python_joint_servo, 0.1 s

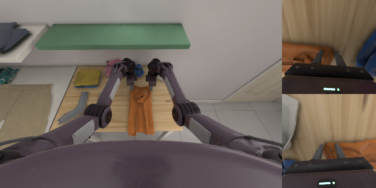R joints 40 -7 -4 47 -50 -90 -32, 593 -75 27, -5 4 -100, -100 0 5, 40. L joints 39 -9 -5 49 -36 -92 -45, 598 68 28, -6 -4 -100, 100 0 -6, 40. Torso joints 783. Base. Head 0 58. Camera 127 0 679, 52 0 -85, 0 -100 0
right.servo_j([0.704, -0.122, -0.078, 0.817, -0.881, -1.571, -0.551])
right.gripper.move(0.040)
left.servo_j([0.679, -0.153, -0.091, 0.855, -0.624, -1.599, -0.778])
left.gripper.move(0.040)
torso.move(0.783)
base.move(0.000, 0.000, 0.000)
head.move(-0.001, 1.013)

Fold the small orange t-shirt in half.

right.servo_j([0.770, -0.125, -0.081, 0.683, -0.834, -1.548, -0.590])
left.servo_j([0.736, -0.156, -0.089, 0.736, -0.595, -1.575, -0.802])
